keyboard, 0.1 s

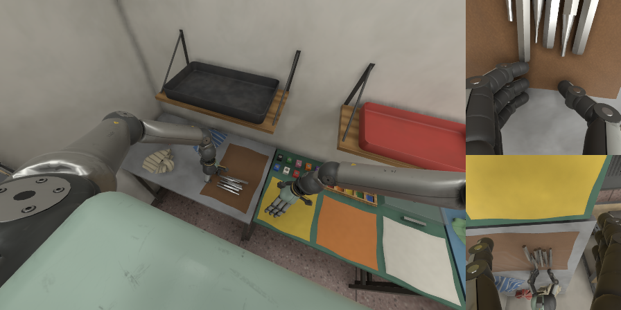R 196 739 286, -32 94 13, -39 0 -92, 126, tips 0 -75 145, 23 74 147, 0 74 147, -23 74 147. L -113 827 443, 0 100 0, -38 0 -92, 36, tips 0 28 145, 23 -26 147, 0 -26 146, -23 -26 147. Base. Head 23 54. Camera 846, 0 82 58, 100 0 0

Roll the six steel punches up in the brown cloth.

-
